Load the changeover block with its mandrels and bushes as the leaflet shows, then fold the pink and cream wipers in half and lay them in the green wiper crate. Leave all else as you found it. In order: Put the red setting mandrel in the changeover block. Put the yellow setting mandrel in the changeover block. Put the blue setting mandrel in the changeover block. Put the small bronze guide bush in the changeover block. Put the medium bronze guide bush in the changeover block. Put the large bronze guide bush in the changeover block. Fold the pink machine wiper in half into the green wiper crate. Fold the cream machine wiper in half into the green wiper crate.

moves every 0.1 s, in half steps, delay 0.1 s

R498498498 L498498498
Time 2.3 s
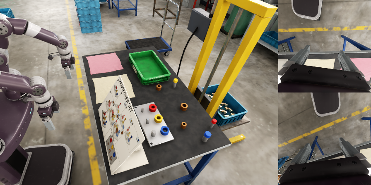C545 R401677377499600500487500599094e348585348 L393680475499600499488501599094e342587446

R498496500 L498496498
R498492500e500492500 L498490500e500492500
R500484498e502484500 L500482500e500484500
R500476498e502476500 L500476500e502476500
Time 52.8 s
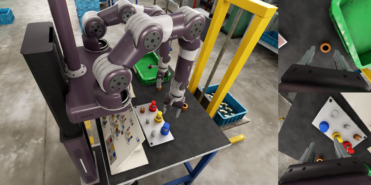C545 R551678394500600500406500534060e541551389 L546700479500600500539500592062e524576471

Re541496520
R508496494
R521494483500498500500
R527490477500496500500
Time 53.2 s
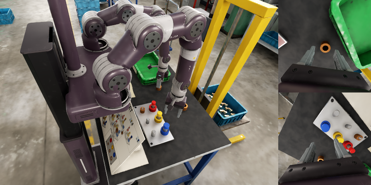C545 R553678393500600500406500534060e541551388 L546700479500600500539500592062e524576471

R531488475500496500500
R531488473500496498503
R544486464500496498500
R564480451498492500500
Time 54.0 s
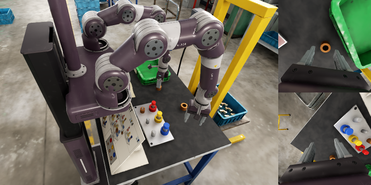C545 R577671375500600500403500525063e548549371 L546700479500600500539500592062e524576471

R558492455498492498500
R537506470498494498500
R517510485498496500500
R504504496
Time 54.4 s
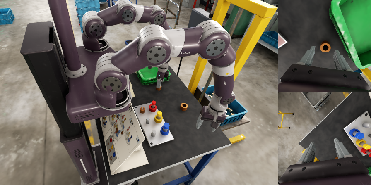C545 R588671367500600500402500519063e552552364 L546700479500600500539500592062e524576471

hold
hold
hold
hold
L498512502
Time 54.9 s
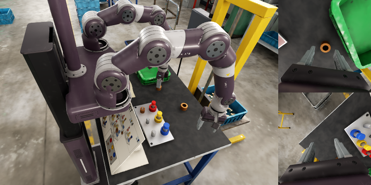C545 R589671367500600499402500519063e552553364 L546700479500600500539500592062e524576471

L498524502
L498530502
L498532504
L498530504500500498500
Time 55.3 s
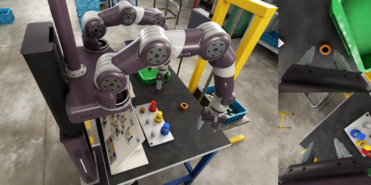C545 R589671367500600499402500519063e552553364 L546704479499600500539500592062e524581472

L498522502
L498510502
hold
L498498500
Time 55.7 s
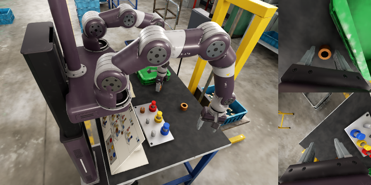C545 R589671367500600499402500519063e552553364 L546710480500600500539500592062e523586472

L498498500500500500460
L498498500500500500460
L498498500500500500460
L498498500500500500490
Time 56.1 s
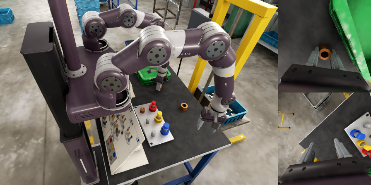C545 R589671367500600499402500519063e552553364 L546710480500600500539500592037e523586472

L498494500500500500490
L498476500500500500490
L498454496
L493430484
L487414467
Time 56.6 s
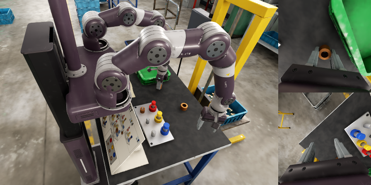C545 R589671367500600499402500519063e552553364 L546705479500600500539500592037e524581472

L481418443498500500500
L474434421
L472454407
L470468401
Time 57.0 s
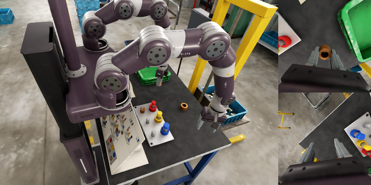C545 R589671367500600499402500519063e552553364 L543690470501600500538500592037e523563464

L469480396
L467488394
L467494394
L467496394
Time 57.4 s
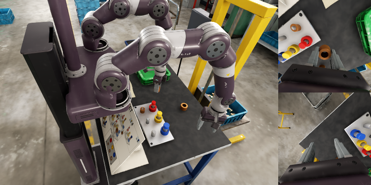C545 R589671367500600499402500519063e552553364 L536683446500600500538500592037e522557446

L467498392
L467498392
L467502394
L469510396
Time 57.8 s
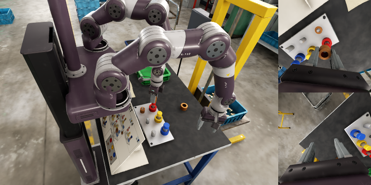C545 R589671367500600499402500519063e552553364 L529683423500600500538500592037e519557426

L472526405
L476538417
L484542445
L491538476
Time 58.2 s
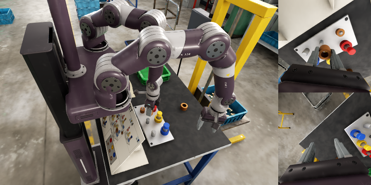C545 R589671367500600499402500519063e552553364 L523689403500600500538500592037e513563408

L494522494
hold
hold
hold
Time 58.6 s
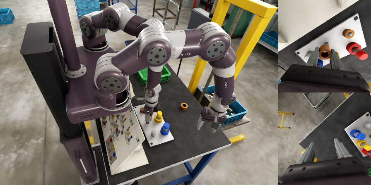C545 R589671367500600499402500519063e552553364 L522694399500600500538500592037e513568405

hold
L498502504
L498504508
L496504510
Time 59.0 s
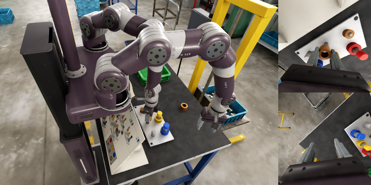C545 R589671367500600499402500519063e552553364 L522695400500600500538500592037e513568406

L496504510
L496506508
L496506506
L498508502
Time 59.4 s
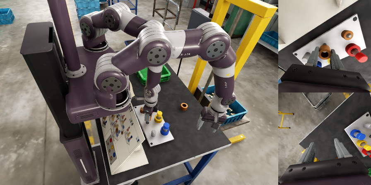C545 R589671367500600499402500519063e552553364 L522697401500600500538500592037e513570407

L498508500
L496508502
L498508502
L498508502
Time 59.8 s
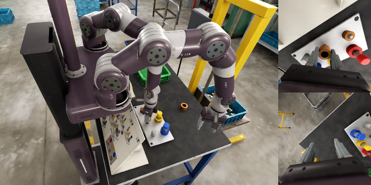C545 R589671367500600499402500519063e552553364 L522699401500600500538500592037e513572407

L498508502
L496508502
L496508502
L498508502
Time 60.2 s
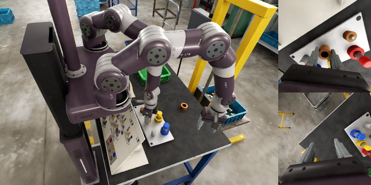C545 R589671367500600499402500519063e552553364 L522702401500600500538500592037e513575407

L498508502
L496508502
L496510502
L498510502
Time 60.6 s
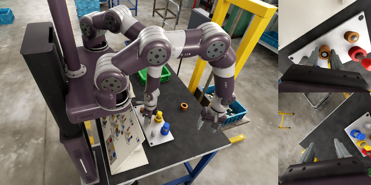C545 R589671367500600499402500519063e552553364 L522704401500600500538500592037e513577407

L498506502
L498504502
L498502502
L498502502
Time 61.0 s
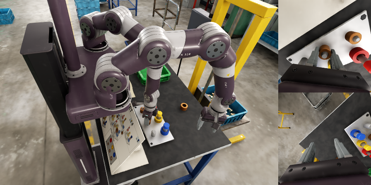C545 R589671367500600499402500519063e552553364 L522706401500600500538500592037e513579407

hold
hold
L496500502500500500523
hold
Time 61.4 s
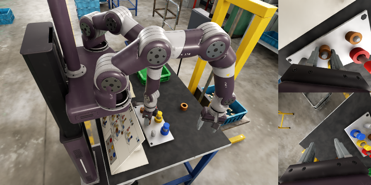C545 R589671367500600499402500519063e552553364 L522706401500600500538500592037e513580407

hold
L498498500
L498492500
L498472502
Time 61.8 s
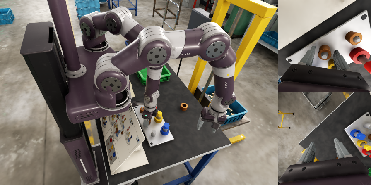C545 R589671367500600499402500519063e552553364 L522706401500600500538500592060e513580407

L502450502
L512428511500496500500
L527418519498490500503
L555432534500488500500
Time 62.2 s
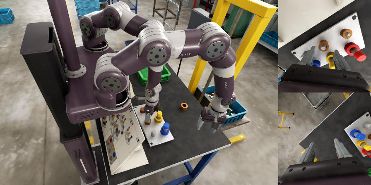C545 R589671367500600499402500519063e552553364 L524694403501600500536500593061e513570408

L578452548500490500500
L592470554500492500500
L594484556500492500500
L596494556502492500500
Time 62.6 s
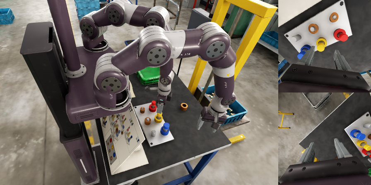C545 R589671367500600499402500519063e552553364 L539685411500600499530501595063e519561419

L594498554502492500503
L594500556502492498500
L596504556500492498504
L594514554500492498500
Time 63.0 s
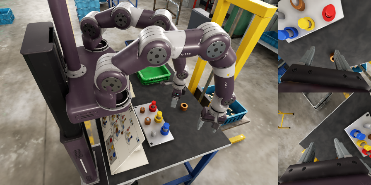C545 R589671367500600499402500519063e552553364 L563685424500600500524500597063e525567431

L588526552500490496500
L574540543499490486500
L557550531499490476500
L535550518497492474500
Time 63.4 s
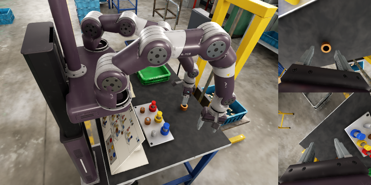C545 R589671367500600499402500519063e552553364 L581692434505600499517500599067e529583439

L516540507497494480500
L506522504499496488500
hold
hold
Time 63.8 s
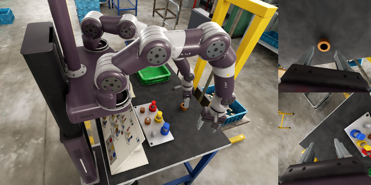C545 R589671367500600499402500519063e552553364 L585699435517599498513500599067e528591441

hold
hold
L496498500
hold
L496498502
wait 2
L496500500
L496512500
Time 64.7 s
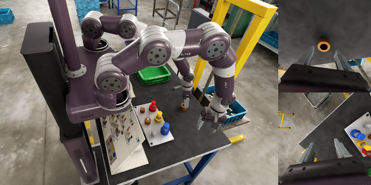C545 R589671367500600499402500519063e552553364 L585699435517598498513500599067e528591441

L498524498
L498530498
L498532498
L498528498
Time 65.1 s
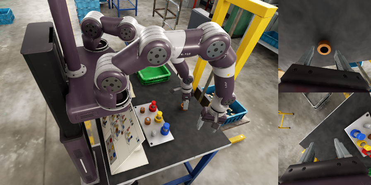C545 R589671367500600499402500519063e552553364 L585704435517599498513500599067e527597441

L498522498
L498512500498502498500
hold
hold
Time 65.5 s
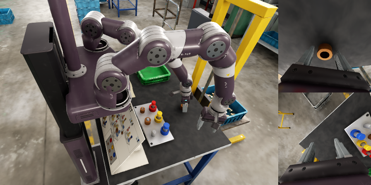C545 R589671367500600499402500519063e552553364 L585710434517598497514500599067e526603441

hold
L498496500500500500460
L498496500500500500460
L498498502500500500460
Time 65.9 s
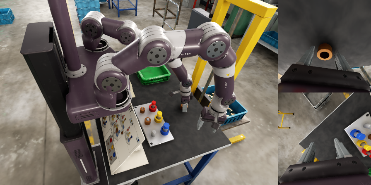C545 R589671367500600499402500519063e552553364 L585710434517598497514501599050e526603441

L496498502500500500490
L496494502500498500490
L496476502500496500490
L498454500500492500500
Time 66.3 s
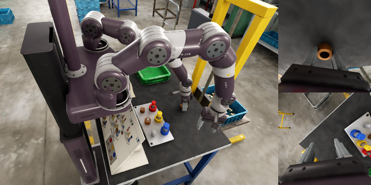C545 R589671367500600499402500519063e552553364 L584709434517599497513501599046e526603441

L490434494498482504500
L483424487496472508500
L473426477496466508500
L461436466496464508500
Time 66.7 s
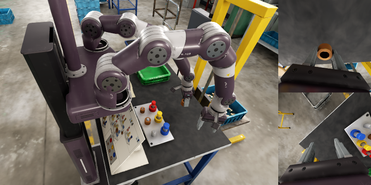C545 R589671367500600499402500519063e552553364 L583698433515599498500502600046e528588439

L450446456496464510500
L440452447496466510500
L433462437496466508500
L425470429496466508500
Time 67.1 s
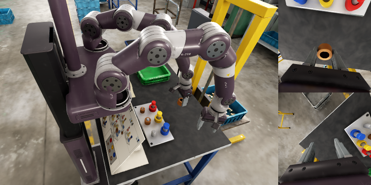C545 R589671367500600499402500519063e552553364 L571685422509600498470504595046e526572433

L419478426498470508500
L419486424498472508500
L419492424498472508500
L419496424500472508500
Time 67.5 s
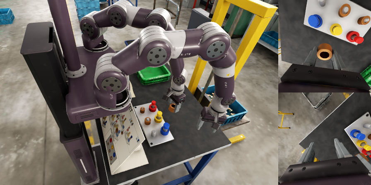C545 R589671367500600499402500519063e552553364 L557681408505600499451504587046e521564421

L419502424500472506500
L419508424500472506500
L423516428502470506500
L431526437504468504500
